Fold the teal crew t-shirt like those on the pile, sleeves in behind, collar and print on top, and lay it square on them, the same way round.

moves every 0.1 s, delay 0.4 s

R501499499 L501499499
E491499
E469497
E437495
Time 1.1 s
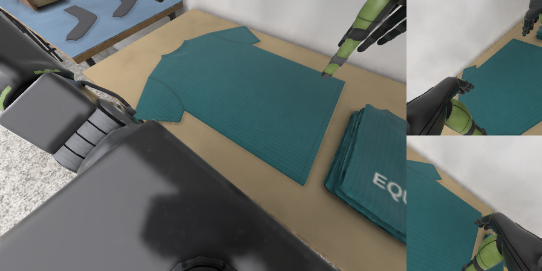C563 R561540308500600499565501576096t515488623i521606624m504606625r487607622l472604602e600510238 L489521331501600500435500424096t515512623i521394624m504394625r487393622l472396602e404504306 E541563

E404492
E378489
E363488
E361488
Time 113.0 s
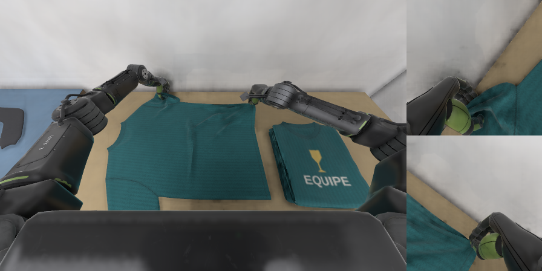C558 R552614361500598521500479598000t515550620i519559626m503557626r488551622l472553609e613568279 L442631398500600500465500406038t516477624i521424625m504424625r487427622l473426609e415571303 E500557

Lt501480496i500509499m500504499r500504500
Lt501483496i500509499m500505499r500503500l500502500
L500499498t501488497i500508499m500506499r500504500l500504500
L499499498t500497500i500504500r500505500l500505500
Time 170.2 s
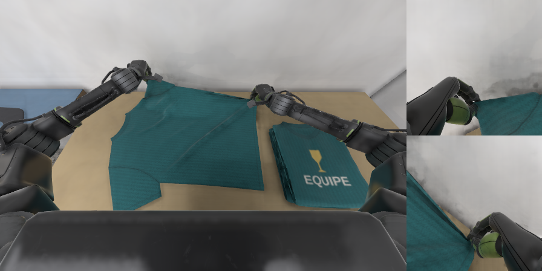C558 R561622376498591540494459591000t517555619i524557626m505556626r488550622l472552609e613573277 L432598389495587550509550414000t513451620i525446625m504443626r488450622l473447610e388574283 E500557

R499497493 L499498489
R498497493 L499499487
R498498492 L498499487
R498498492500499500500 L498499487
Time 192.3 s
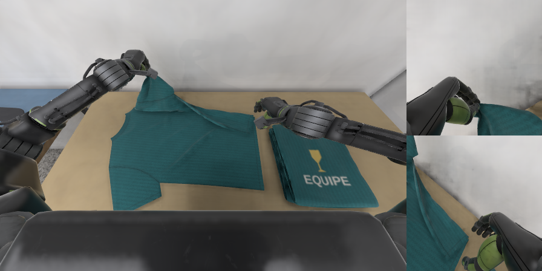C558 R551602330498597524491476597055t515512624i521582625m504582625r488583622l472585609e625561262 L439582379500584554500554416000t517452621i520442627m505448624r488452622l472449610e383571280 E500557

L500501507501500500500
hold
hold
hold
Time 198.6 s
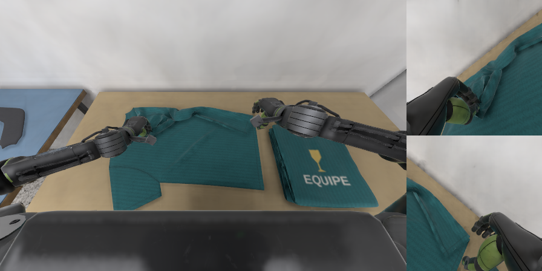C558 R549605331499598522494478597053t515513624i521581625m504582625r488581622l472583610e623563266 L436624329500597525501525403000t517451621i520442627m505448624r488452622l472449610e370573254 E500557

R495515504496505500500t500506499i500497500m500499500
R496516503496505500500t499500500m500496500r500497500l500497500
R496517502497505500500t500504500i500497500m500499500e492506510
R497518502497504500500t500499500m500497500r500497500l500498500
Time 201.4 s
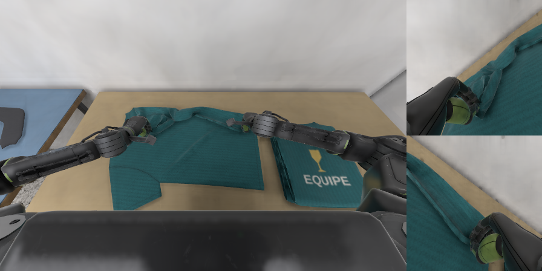C558 R544632337501600505513495599000t516549617i521560623m504559622r488563622l473565610e611577278 L436624329500597525501525403000t517451621i520442627m505448624r488452622l472449610e370573254 E500557

R500499501i500484494r500497500l500497500
R500499501t503515492i499482493m501493497r500497500l500497500
R501499501t503518490i498479492m500492497r500497500l500497500
R501499501t503519489i499479491m500491496
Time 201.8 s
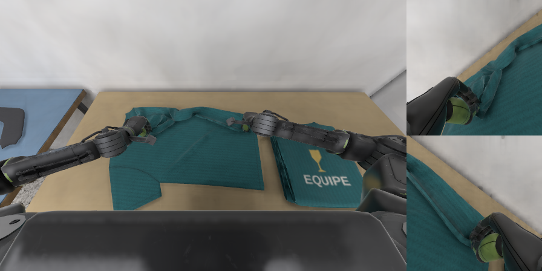C558 R544632337501600505513495599000t516551617i520559624m504557623r488558622l472560610e611577278 L436624329500597525501525403000t517451621i520442627m505448624r488452622l472449610e370573254 E500557

Rt504520488i501478490r500498500l500498500
Ri500478490m501491496
Rt504519488i498478490m501492497r500498500l500498500
Rt506519488
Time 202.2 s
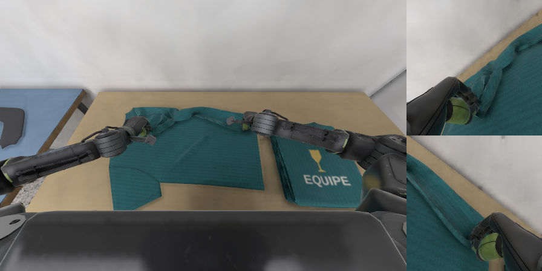C558 R545632338501600505513495599000t515552618i519559625m504556624r488554622l472556610e611577278 L436624329500597524501524403000t517451621i520442627m505448624r488452622l472449610e370573254 E500557

Rt506520488m501492497
R500498499i500477490
hold
Rt504521487m501491495r500499500l500499500
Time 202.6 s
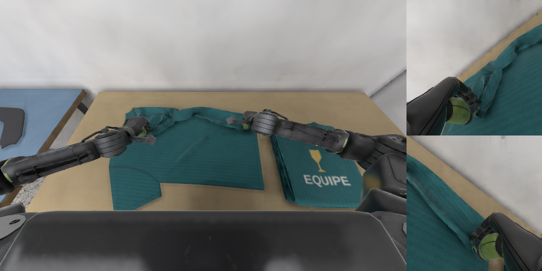C558 R545632338501600505513495599000t514553618i518558625m503554623r488552622l472554610e611577278 L436624329500597525501525403000t517451621i520442627m505448624r488452622l472449610e370573254 E500557

Ri500476489
hold
Rm501491496
Rr500499500
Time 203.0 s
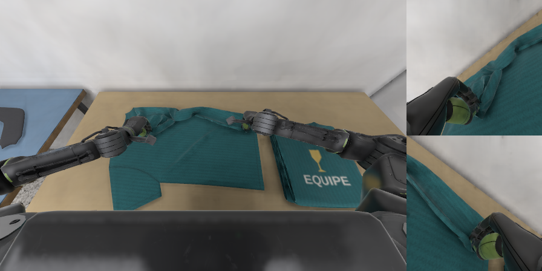C558 R545632338501600505513495599000t515553618i519558626m503553624r488551622l472553610e611577278 L436624329500597525501525403000t517451621i520442627m505448624r488452622l472449610e370573254 E500557

Rl501499500
Rt505520488
R501499499
R502497500501499500500
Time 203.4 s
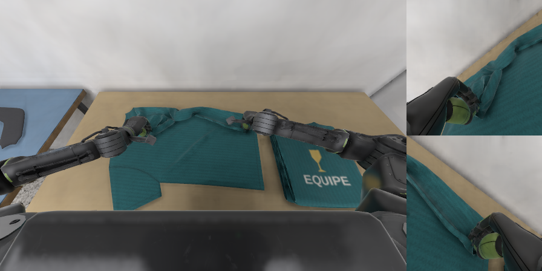C558 R545632338501600505513495599000t515555618i522557626m504548622r488550622l472552610e611577278 L436624329500597525501525403000t517451621i520442627m505448624r488452622l472449610e370573254 E500557

R503494501502498500500
R504493501503498500500t505520487
R505493501503498500500
R507494502503497499500
R508496503503497499500
R508498503502497500500
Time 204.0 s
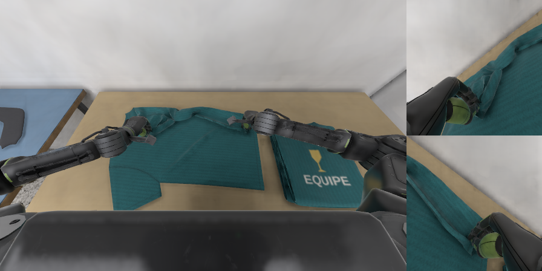C558 R545631339501600506512494599000t515555618i522557626m504548622r488549622l473551610e612576277 L436624329500597525501525403000t517451621i520442627m505448624r488452622l472449610e370573254 E500557

R509499503502498500500r500502500l500502500
R509499503502498500500
R510499503502497500500t503513492i497481492m501497499
R510499503502497500500t502505496i498485495m501500500
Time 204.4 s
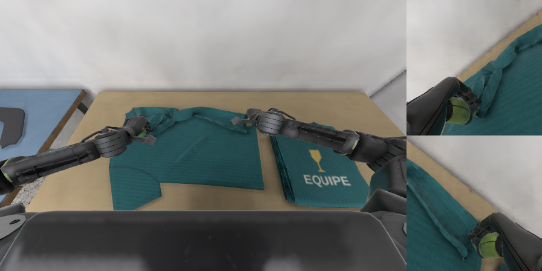C558 R548629340501599511508489599000t515555618i522557626m504548622r488549622l473551610e614575275 L436624329500597525501525403000t517451621i520442627m505448624r488452622l472449610e370573254 E500557

R510499503502498500500t501498500i500490497m500502501
R509499503502498500500t500490503i502493499m500504502
R508500502502498500500t499488503i500496500
R508500502t498489503i499497500
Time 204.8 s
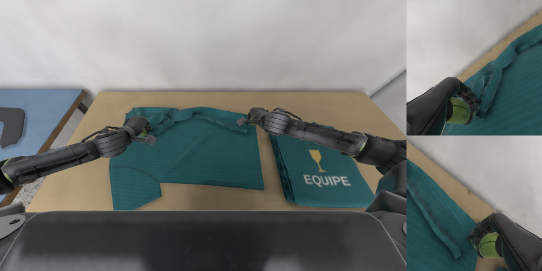C558 R552629342501599514504486599000t515555618i521558626m504549623r488551622l473553610e617573272 L436624329500597525501525403000t517451621i520442627m505448624r488452622l472449610e370573254 E500557

R506499501501499500500
R503499500t499497501
Rt499495502i500498500m500498501
Rt500496502i500498500
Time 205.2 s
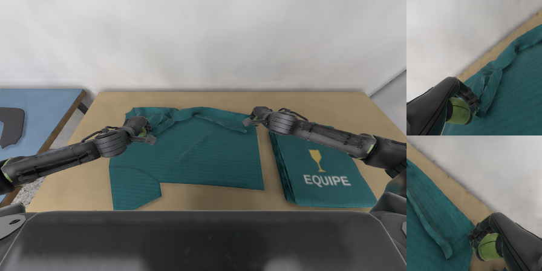C558 R556629344500599516501484599000t516549619i522556627m504550624r488551622l473553610e619572269 L436624329500597525501525403000t517451621i520442627m505448624r488452622l472449610e370573254 E500557

Ri500497500
R500498499t501498501i500505500m500505500r500506500l500505500
R499496499
R497495498500501500500t500497501i500507500m500508500r500507500l500505499e499496504
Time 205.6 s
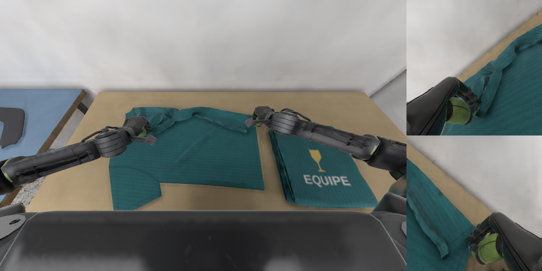C558 R557629344500599517500483599000t514541622i522554627m504552625r488551622l473553610e620571268 L436624329500597525501525403000t517451621i520442627m505448624r488452622l472449610e370573254 E500557

R495494498499501500500t500498501i499503499l500505500
R495494498498501500500t500495500i499505499m500506499r500506500l500507500
R495494498t501496500m500504500
R494494497499502501500t501494500i500506500m500505500r500506500l500506500
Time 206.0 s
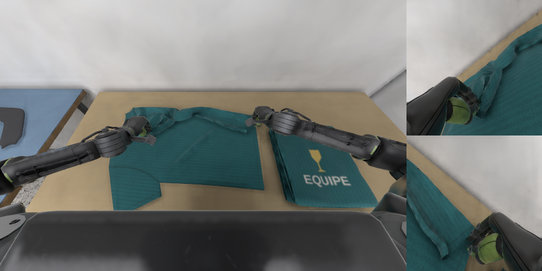C558 R557629344500599517500483599003t515537624i522556626m504555626r488555622l473557610e620571268 L436624329500597525501525403000t517451621i520442627m505448624r488452622l472449610e370573254 E500557

R494495497498502500500t500495500i500505500m500505500r500505500l500505500
R493495498498502500500t500493500i500506500m500506500r500506500l500507500
R492495498498502500500t500494500i500505500m500506500r500505500l500506500
R492496497498502500500t500494500i500506500m500506500r500506500l500506500
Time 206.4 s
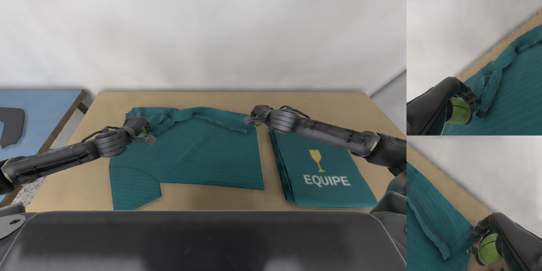C558 R555627344500599515501485599014t515533624i521561625m504562625r488562622l473564609e619570270 L436624329500597525501525403000t517451621i520442627m505448624r488452622l472449610e370573254 E500557

R491498497498502500500t500494500i500506500m500506500r500506500l500506500
R490499498498502500500t500494500i500506500m500506500r500506500l500506500
R489500498497503500500t500494500i500506500m500506500r500506500l500506500
R488501498497503501500t500494500i500506500m500506500r500506500l500505500
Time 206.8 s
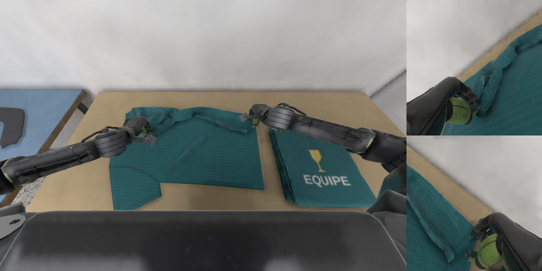C558 R552625343501599512505488599028t515525624i521568625m504568625r488569622l473571609e617571273 L436624329500597525501525403000t517451621i520442627m505448624r488452622l472449610e370573254 E500557

R488503498498503501500t500494500i500506500m500506500r500506500l500505500
R489504498498503500500t500494500i500505500m500505500r500505500l500505500
R492504498497502500500t500495500i500505500m500505500r500505500l500504500
R496504499498502500500i500503500m500503500l500503500
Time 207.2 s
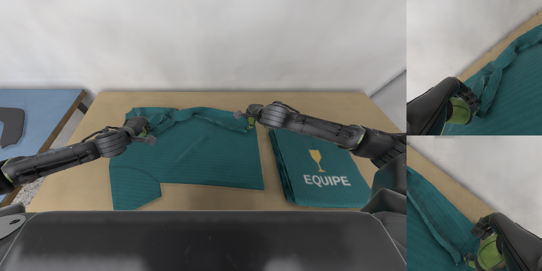C558 R548625342501600508508492599042t515518624i521576625m504576625r488576622l473579609e614572277 L436624329500597525501525403000t517451621i520442627m505448624r488452622l472449610e370573254 E500557

R498504499
R499505499
R499505499
R500505500
